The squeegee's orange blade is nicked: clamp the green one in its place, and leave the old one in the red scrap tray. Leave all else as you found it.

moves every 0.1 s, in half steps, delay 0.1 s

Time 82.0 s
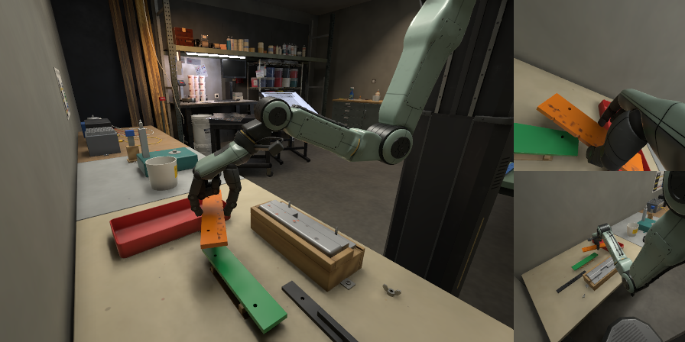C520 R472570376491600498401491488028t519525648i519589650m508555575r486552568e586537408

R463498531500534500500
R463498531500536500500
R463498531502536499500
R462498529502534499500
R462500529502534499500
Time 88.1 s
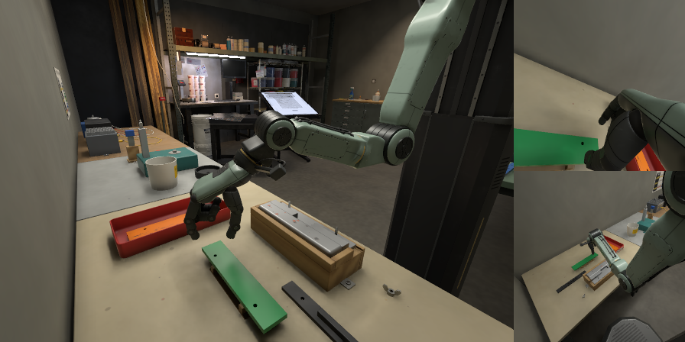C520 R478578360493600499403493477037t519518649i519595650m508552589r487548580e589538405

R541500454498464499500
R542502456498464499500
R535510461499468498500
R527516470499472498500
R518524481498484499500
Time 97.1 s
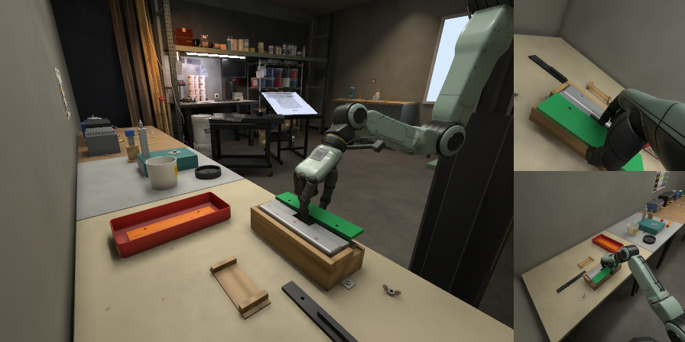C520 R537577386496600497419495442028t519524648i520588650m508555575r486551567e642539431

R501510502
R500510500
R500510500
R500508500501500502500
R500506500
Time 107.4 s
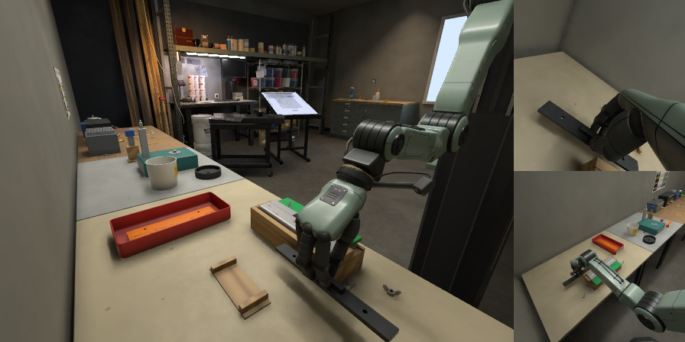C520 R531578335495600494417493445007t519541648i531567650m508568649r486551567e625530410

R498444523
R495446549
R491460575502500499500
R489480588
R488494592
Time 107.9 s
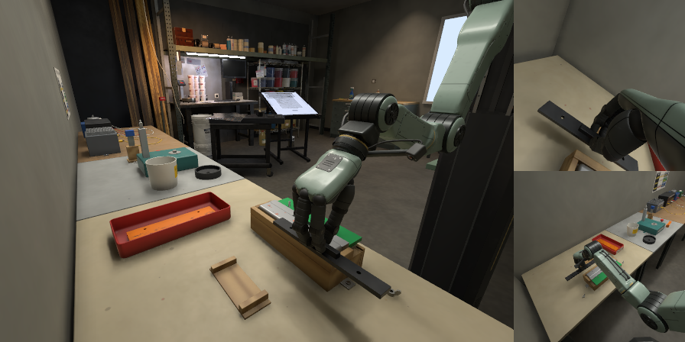C520 R529566350495600495417493445007t519542648i531567650m508568649r486552567e626533416

R488500594503498497500
R488500592
R489500584
R493500572502500499500
R495498551
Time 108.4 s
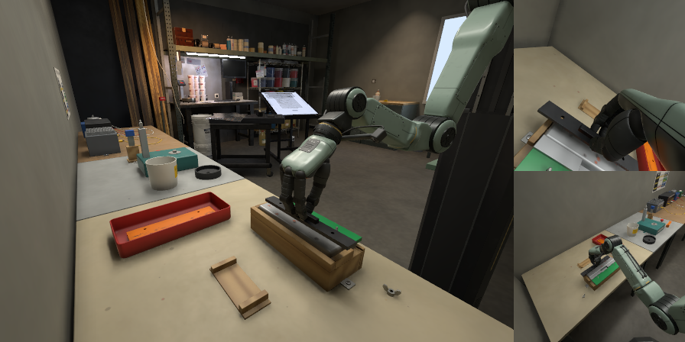C520 R526566372496600496417494444007t519542648i531567650m508568649r486552567e628535425

R496498530
R497500513
hold
hold
hold
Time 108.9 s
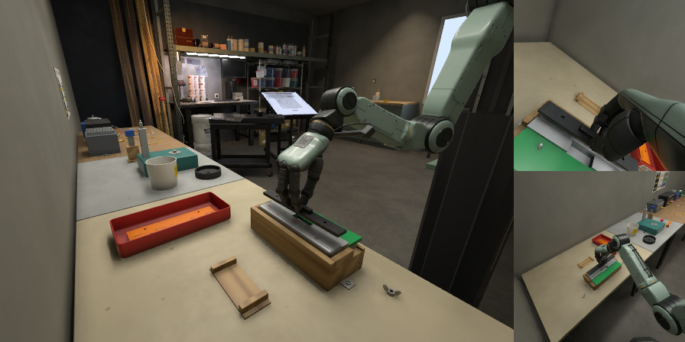C520 R525566377496600496417495444007t519542648i531567650m508568649r486552567e628535426

R507500504
R515504510
R526510518
R533512522
R530512521502500499500i499492497m499492496
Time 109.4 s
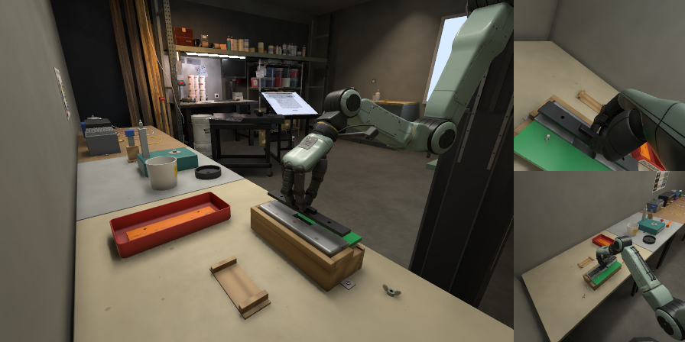C520 R531569381496600496417495444007t519542648i531567650m508568649r486552567e634537428

R521508517
R516506512
R513504509
hold
R502500501
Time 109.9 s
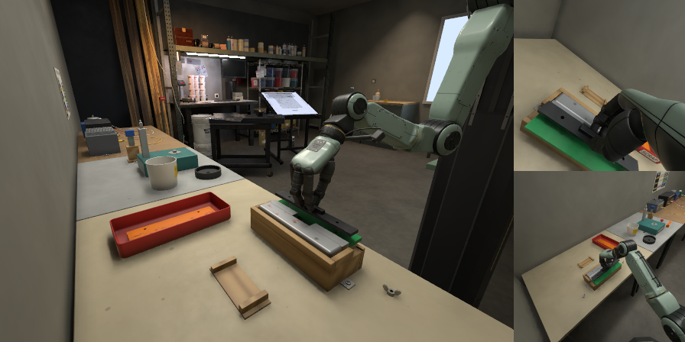C520 R535570384496600497417495444007t519541648i531567650m508568649r486552567e638538430

hold
hold
R500500500
R500502500498500501500
R500506500
R500508500
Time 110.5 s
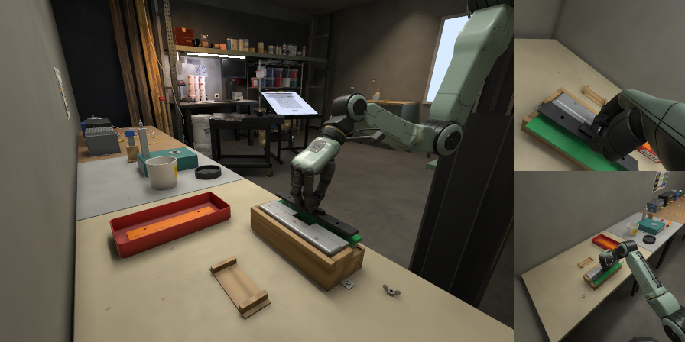C520 R535571384496600496417495444007t519541648i531567650m508568649r486552567e639539430

R500508500
R502510499
R502510501
R501508502
R500508500
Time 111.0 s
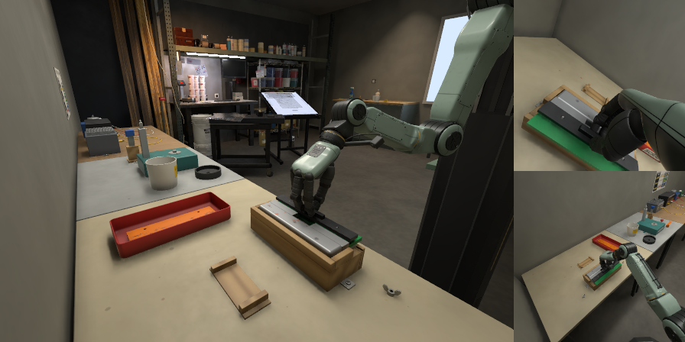C520 R535574384496600496417495444007t519541648i531567650m508568649r486552567e640539430

R500510500
hold
R500502500
hold
hold
R502502499t502513496i498494498m500493497
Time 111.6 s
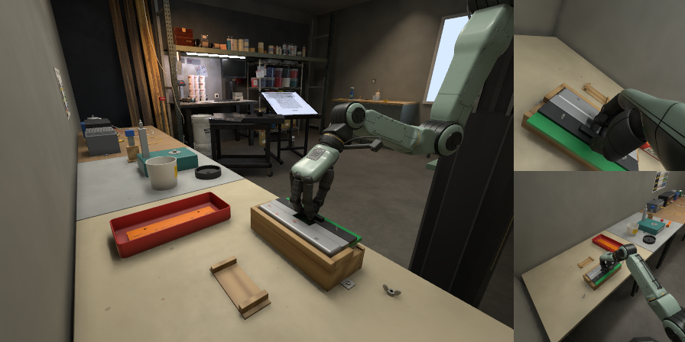C520 R535576384496600496417495444007t519541648i531567650m508568649r486552567e640539430

Rt501504499i499498499m500498499
Rt500499500i500501500m500501500
hold
Rt500499500i500501500m500501500
R500498500t500499500i500501500m500501500
R500494500t500497500i500503500m500503500
R500486500t500493500i500508500m500508500r500498503
R500474500i500509500m500508500r500497507
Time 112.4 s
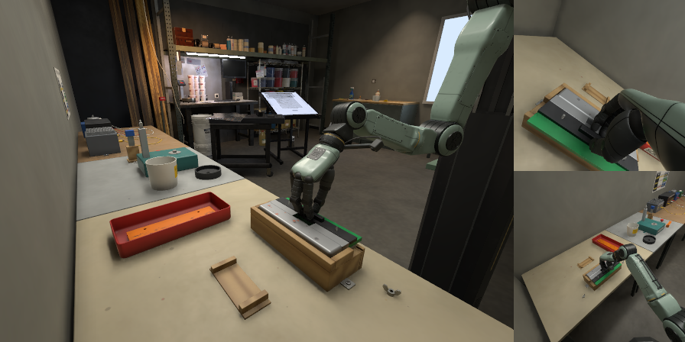C520 R535575384496600496417495444014t519538649i531571650m508571649r486552567e640539430

R500466500t500496500r500497508
R498472501t500499500r500498508
R498482501r500499506
R500490500
hold
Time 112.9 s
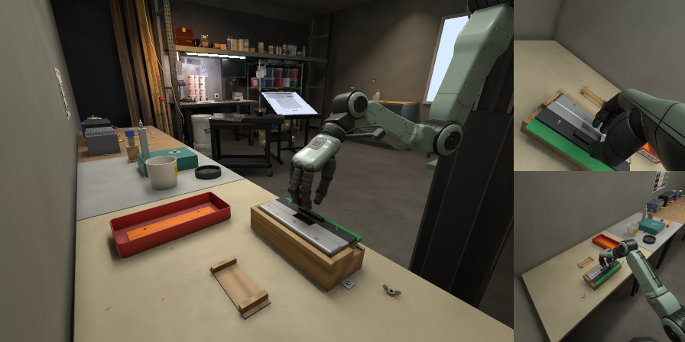C520 R535568384496600496417495444027t519533649i531579650m508578649r487548579e638538430

hold
hold
Rt500496501i499507502m500496498
Rt500482503i497522504m498482484
Rt500466501i495535501m499473461
Rt500462498i492535497m500479453
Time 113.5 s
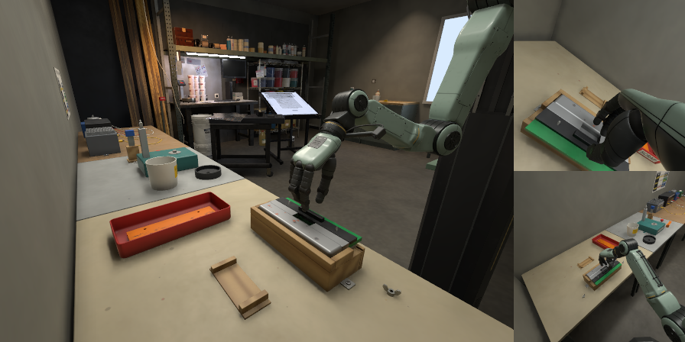C520 R535568384496600496417495444045t519516651i528601654m506559631r487548579e638538430

Rt500471496i493524495m501492463
Ri494512496m501499482
Rm501500493
Rm500501495
hold
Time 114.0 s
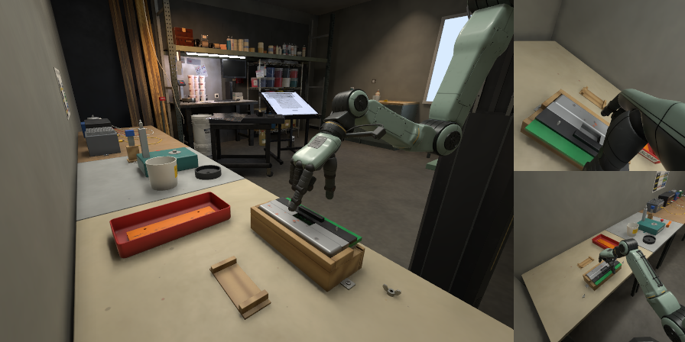C520 R535568384496600496417495444080t519487647i520621650m508551592r487548579e638538430

Rt500506501i499500500
R504500493t500509501i499496500
R512500482500498500500t500512501i499493500
R525500462499496502500t500511501i500491500
R537498444499494502500t500511500i500491500
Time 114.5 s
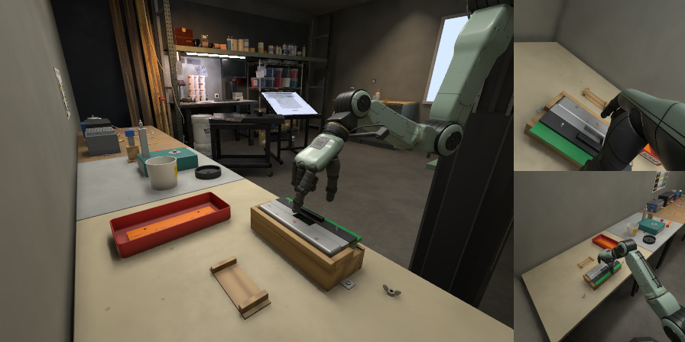C520 R537568380495600496418494443064t519500649i519613650m507552590r487548579e640539429

R549498429499494502500t500511500i500490500
R555500421499492502500t500511500i500489500
R557500418499492502500t500511500i500489500
R554500417499492502500t500510500i500489500
R555502419498490501500t500509500i500489500
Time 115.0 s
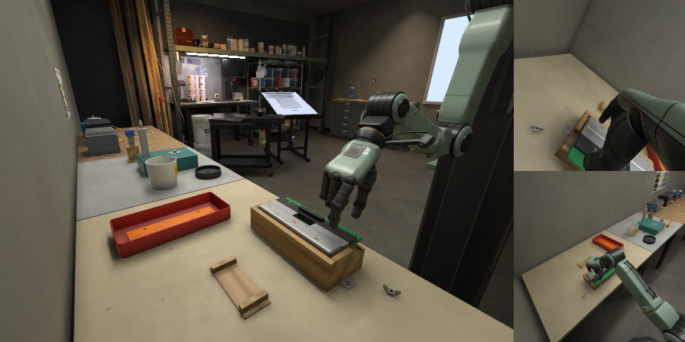C520 R552568358493600495422491438039t519516649i519596650m507552590r487548579e646540427

R555506419496490501500t500509500i500489500
R547528429496492501500t500509500i500489500
R535556447498494501500t500510500i501489500
R521574470t501510500i501494500
R506578490t501503500i501494500
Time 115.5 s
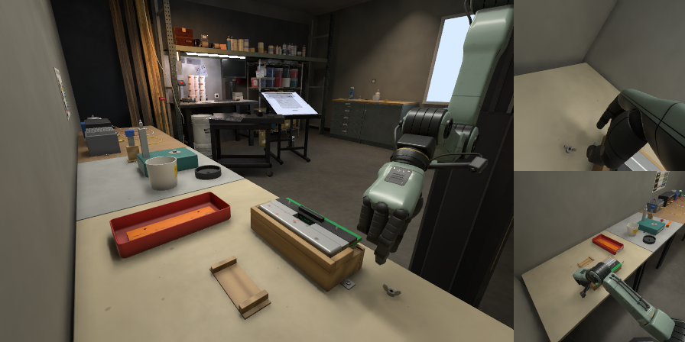C520 R563579342493600494426490433017t519530649i520581650m508552590r487548579e649540425

R500562500t500504500i500497500
R499540504t500502499i500495499m500501499
R499520502t500501500i500499500m500501500
R501506502t500501500
hold
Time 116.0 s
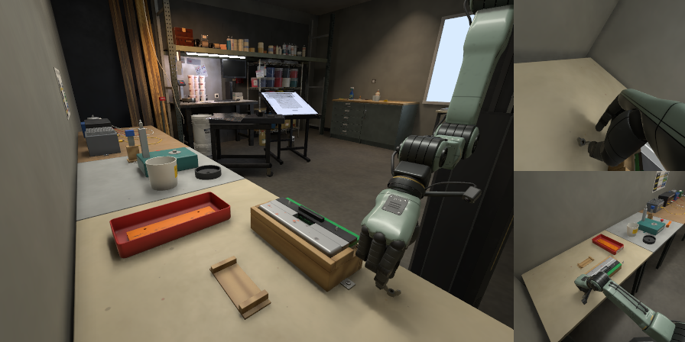C520 R563588342493599493426490433013t520533649i521578650m508553590r487548579e650540427

Rt500501500
hold
R501506502
R503512503
R505518505
R505522503
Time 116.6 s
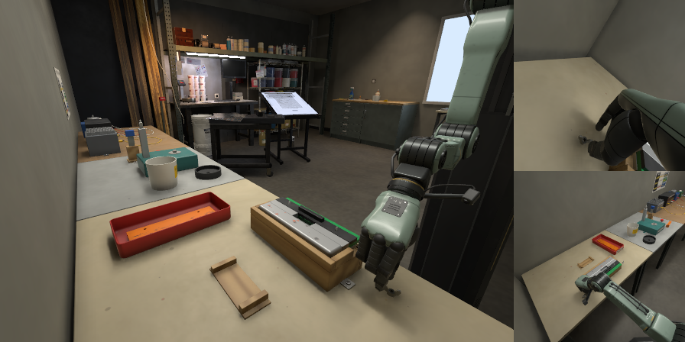C520 R564591342493599493426490433012t520534649i521578650m508553590r487548579e651540427

R502520501
R502516499
hold
R500504500
hold
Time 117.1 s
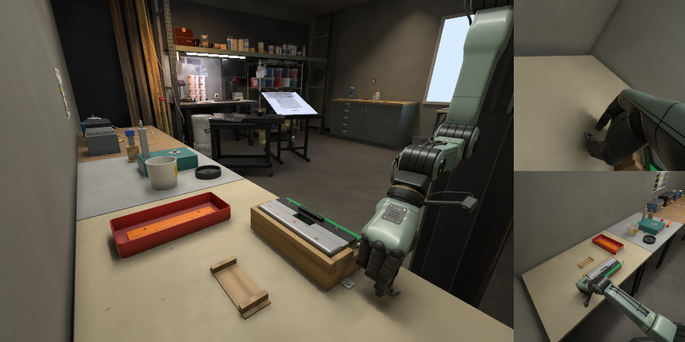C520 R564594342493599493426490433012t519535649i521578650m508553590r487548579e651540427

hold
Rt500502500i500496500
Rt500505500i500494500
Ri500494500
Rt500505500i501493500
Rt500505500i501494500
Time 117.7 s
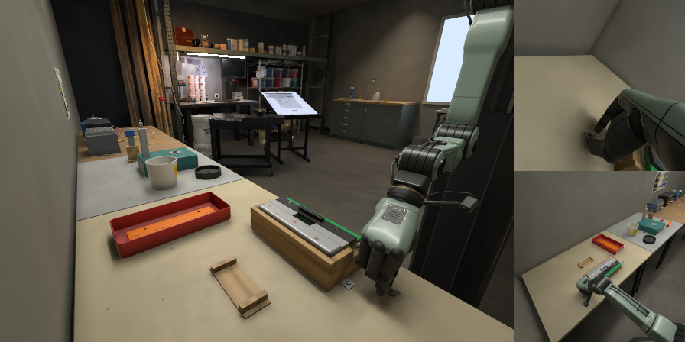C520 R564594342493599493426490433005t519539649i521571651m508553590r487548579e651540427

Ri501493500
Rt500505500i501493500
Rt500505500
R500500500t500505500
R500492500t500502499i500497499
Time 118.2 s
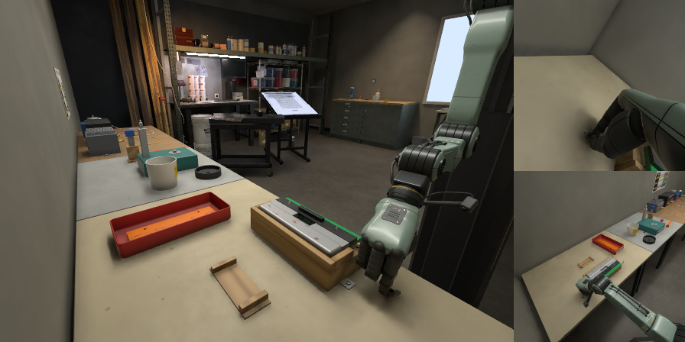C520 R564594342493599493426490433000t520544649i523563651m508553590r487548579e651540428

R500480500t501507497i501492497m500500498r500500499
R500462500t501513495i502487495m500499496r500500496
R501456502t502518494i503486495
R500466500t502519494i502489496m500500496r500500496
R500480500m501500496r500500497
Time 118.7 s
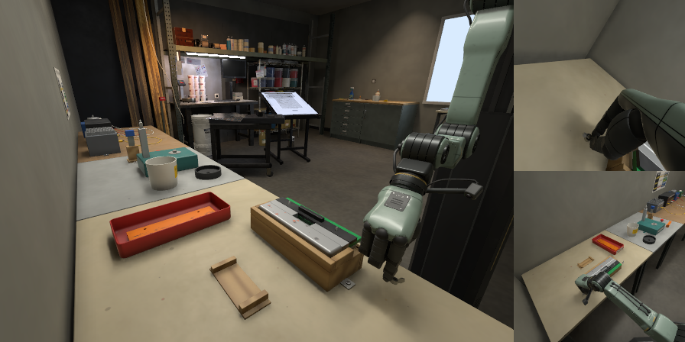C520 R564586343492599493426490433000t519543649i524559649m508552586r487548575e651540427

R499490498t502517494m501500496r500500497
Rm500500496r500501497
hold
Rt503517495m500500496r500501497
R498496501
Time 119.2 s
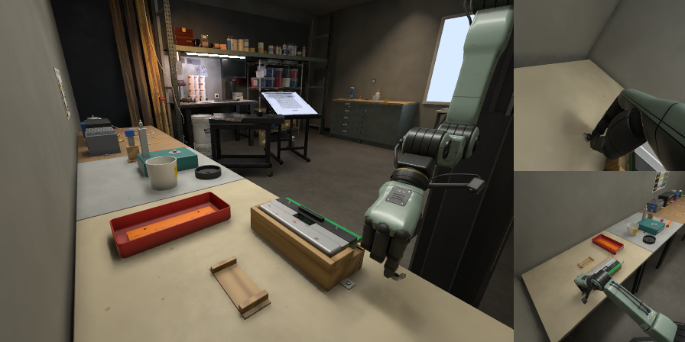C520 R564584342493599493426490433000t519543649i523559649m508553580r487549571e651540427

R498486501m500501497r500501497
R499468502
R494444508
R481436522500496500500m500501499r500502499
R463446545500486500500
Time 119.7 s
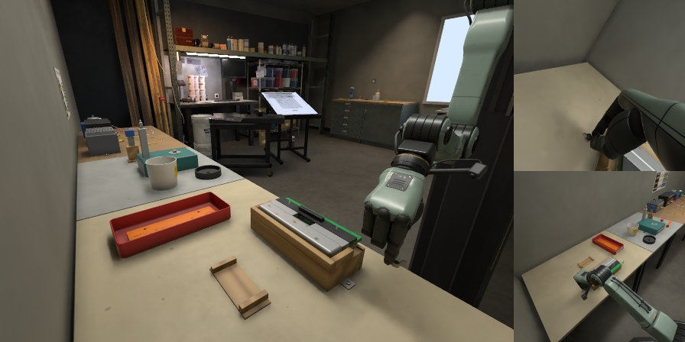C520 R562574345492599493427489432000t519543649i523559649m508554577r487551568e649540426

R447464564500480500500
R437482573500478500500
R437496573500478500500
R442502568502480499500t504518494
R453500554502484499500
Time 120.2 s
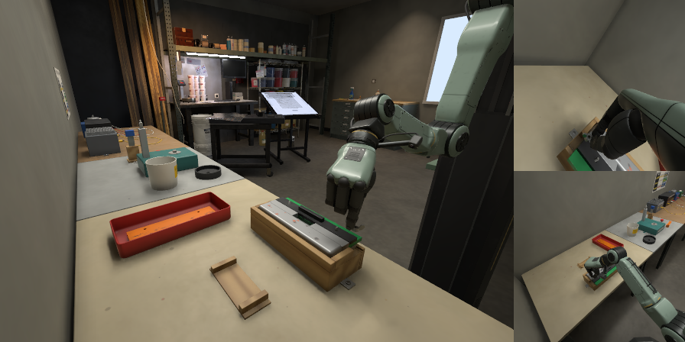C520 R546569363494599491442489419000t519543649i523559649m508554576r487552567e640539428

R470504535500490500500
R484506519
R496504507
hold
R500500500
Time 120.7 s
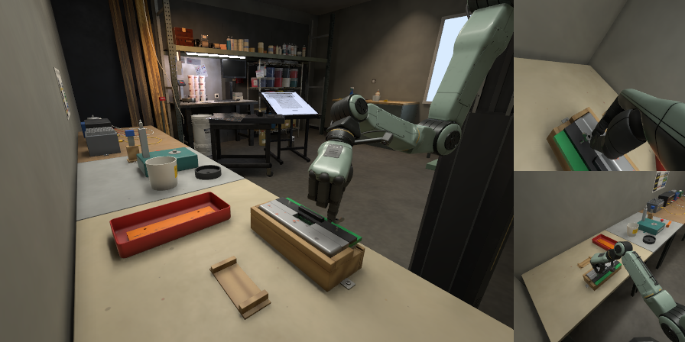C520 R542570368494599491446489417000t519543649i523559649m508554576r487552567e637538428

hold
R500502500
R501510498
R501514498
R501512498
R502510499
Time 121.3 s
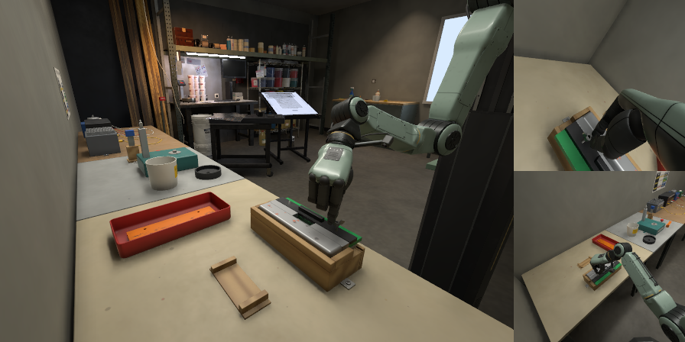C520 R542572368494599491446489417000t519543649i523559649m508554576r487552567e637538428

R500510500
R500508500
R501508502500502500500
R502508501500508500500
R502508501500516500500
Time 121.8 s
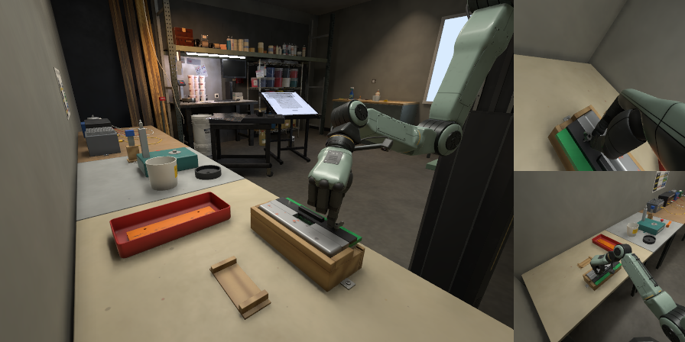C520 R542573368494599491445489418000t519544649i523559650m508554576r487552567e638538429

R502506501500522500500t505518494i501489496
R505504503500528500500
R505504503500532500500
R505506503502532499500
R504504501502526501500
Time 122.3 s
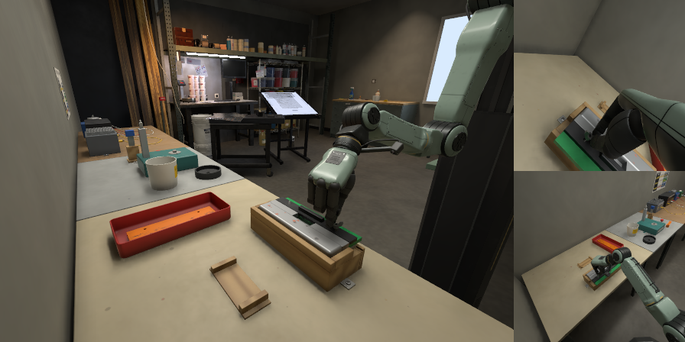C520 R542574369492599493424489436000t519545648i523561650m508554576r487552567e644540429

R502504501501518502500
R502504499500510500500
R502504499
hold
hold
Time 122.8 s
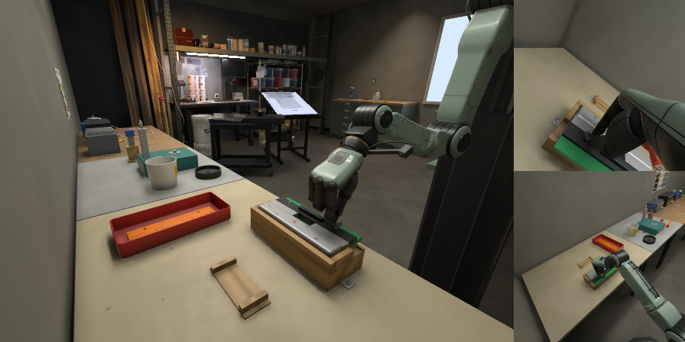C520 R542574370491599494419489442000t519545648i523561650m508554576r487552567e645540429

R504504499t503510497i501493498
R506504500t500502500i500499500
R506504500t500499500i500501500
R505502503
R507504504t500499499i500501500
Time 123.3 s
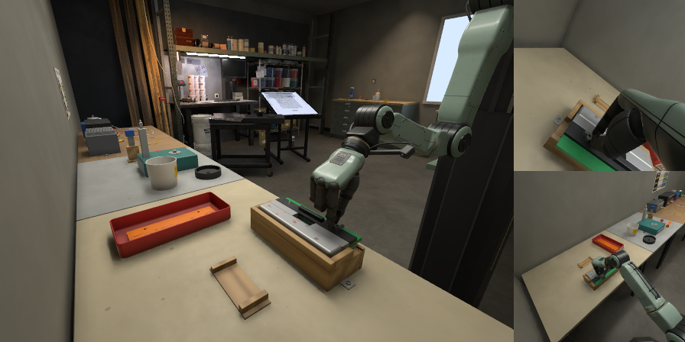C520 R543574370491599494419489442000t519543649i522562650m508554576r487552567e646540430

R509502504
R513502503t500496500i499505501
R513502503t501492500i498513500m500499505r500498505
R515504502t501490500i498520498m500498509r500499506
R515502502t501489500i498524495m500498509r500499506
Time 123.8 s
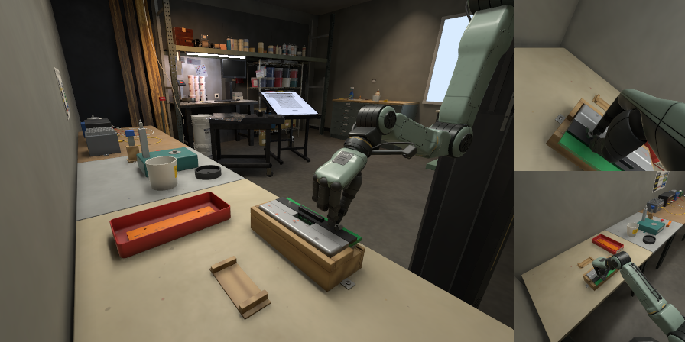C520 R546574371491599494419489443005t519537648i521569651m508553579r487551570e649540431

R513500501t500489500i497524496m500500506r500499506
R513500501t500489501i499510501m500499504r500498505
R513502503t500489501m500500504r500498505
R513500503t500492500
R508500512t500496500i500499501
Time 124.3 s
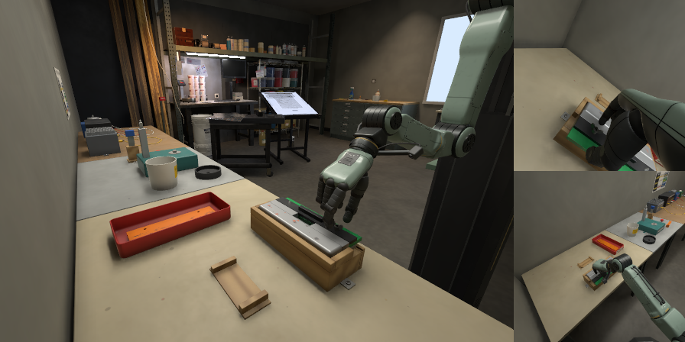C520 R549575371491599494419489442032t519521649i519591649m508552589r487548579e652541432

R504500522t500500499
R509500525t500502500
R516500522t500503500
R523502517i500497500
R525502508
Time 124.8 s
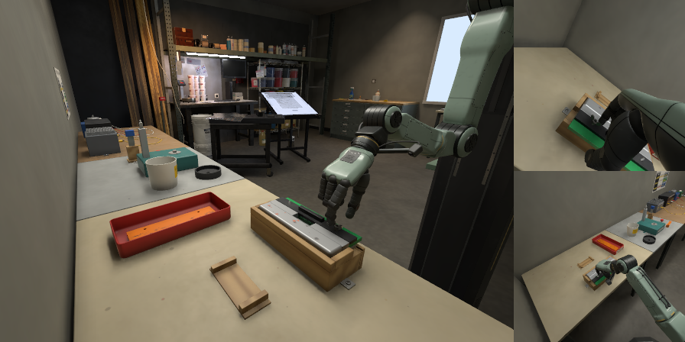C520 R552575376491599494419489442034t519521649i519595650m508552590r487548579e657541435

R524500498i501494500
R522500490i501493499
R518502481i502493499
R512502474i501494499
R504500470i501496500
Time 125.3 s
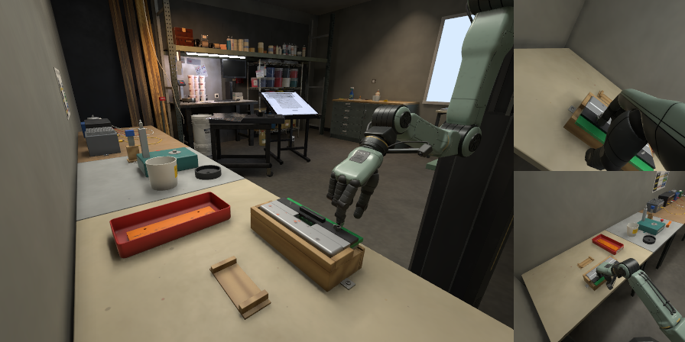C520 R557575374491599494419489443031t519521649i519590649m508552589r487548579e659541436

R496500470
R488502472i501501501
R481502476i500504501
R477500485i500506501
R476500496i500507501
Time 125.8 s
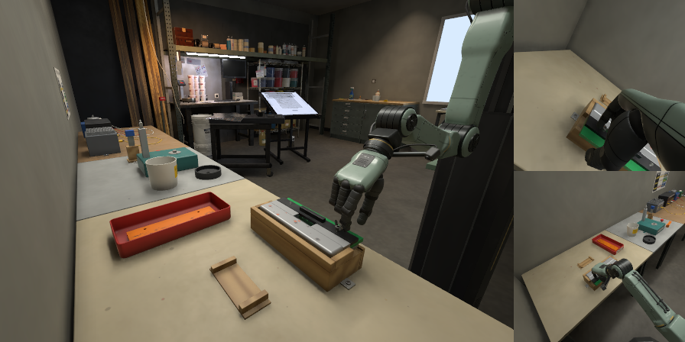C520 R555575368491599494419489442028t519522649i521585650m508552589r487548579e655541433

R477500506i499507501
R481500513i499507500
R485500521
R490500525i498505500
R500500529i498503500
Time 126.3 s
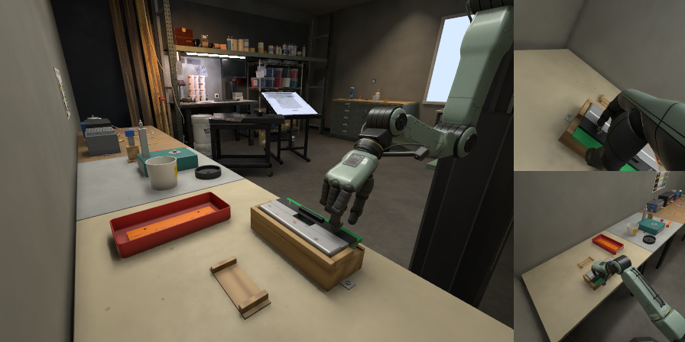C520 R550575370491599494419489442032t519522649i521592650m508552590r487548579e652541432

R506500529
R514500527i499498499
R520500520i499496499
R523502510i500494500
R523502502i500493500
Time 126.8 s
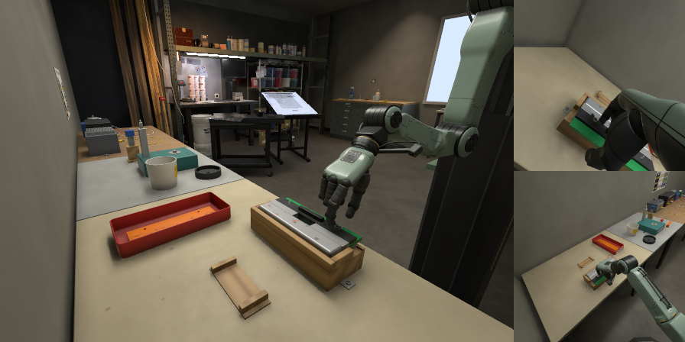C520 R553575377491599494419489442034t519521649i518597650m508552590r487548579e657541435

R523500492i501492500
R521500484i501491500
R517500477i501492499
R509502471i501494499
R500502469
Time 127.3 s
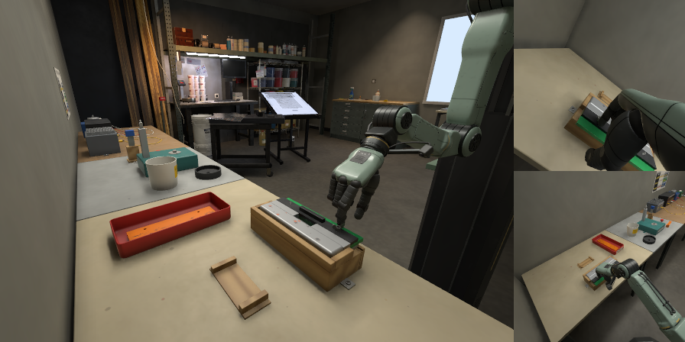C520 R558575373491599494419489443029t519521649i519587649m508552589r487548579e659541436

R492502469
R485500475i500502501
R480500480i500504501
R477500490i500506501
R475500500i499507501
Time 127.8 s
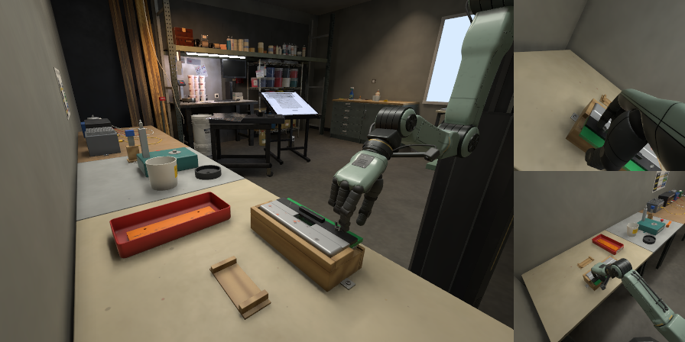C520 R555575367491599494419489442028t519522649i520585649m508552589r487548579e654541433

R478500510i499508501
R484500519
R490500525i499505500
R495500528
R502500529
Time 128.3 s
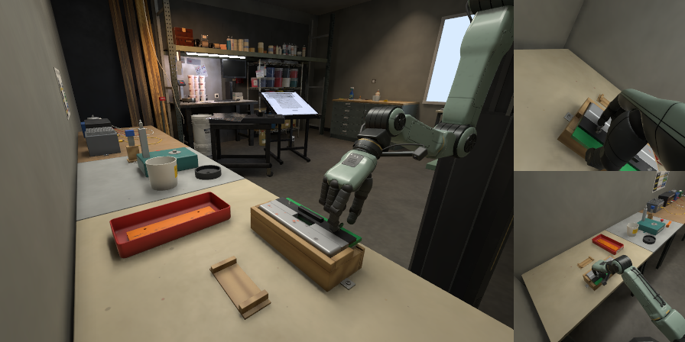C520 R550575372491599494419489442033t519522649i520594650m508552590r487548579e653541433

R510502528
R517502524i499498500
R521500517i499495500
R524500506
R524500496i500492500
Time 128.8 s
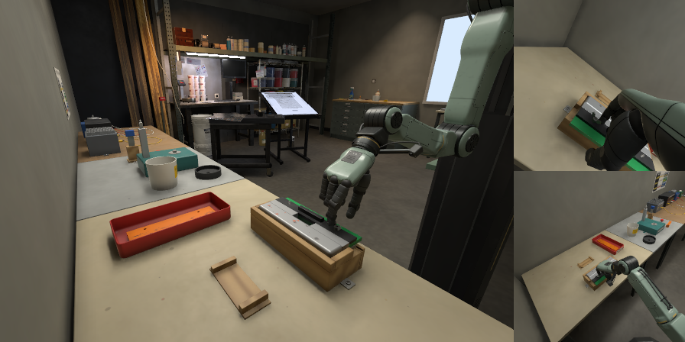C520 R554575377491599494419489442034t519521649i518597650m508552590r487548579e658541435

R522502488i501492500
R518502481i501491499
R512500474i501493499
R504500468
R496500468
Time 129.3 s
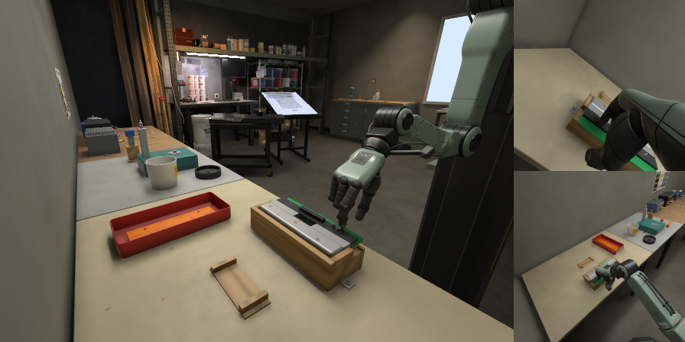C520 R558575373491599494419489443029t519521649i519587649m508552589r487548579e659541435

R488500472i500501500
R482500480i500504500
R477500485i500506501
R476500496i500507501
R477500506i499508501
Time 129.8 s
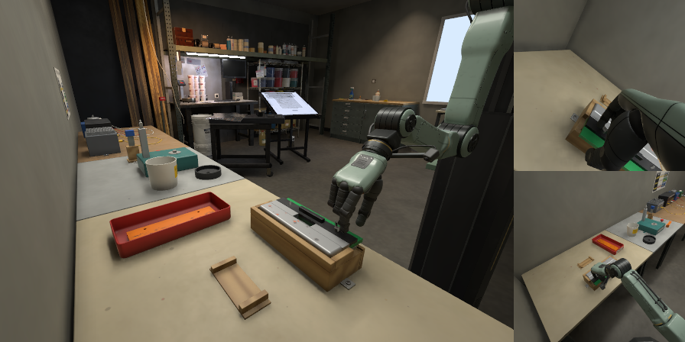C520 R553575367491599494419489442029t519522649i521586650m508552590r487548579e654541432

R479500516i499507501
R485500521i498506500
R493500527
R500502529i499503500
R506502529
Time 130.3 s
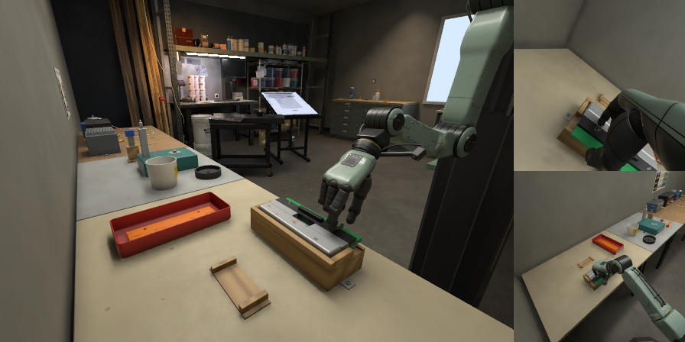C520 R550575372491599494419489442033t519522649i519594650m508552590r487548579e653541433

R513500525i499498500
R520500520i499496500
R523500510i500494500
R523500500i501493500
R520500490i501491499
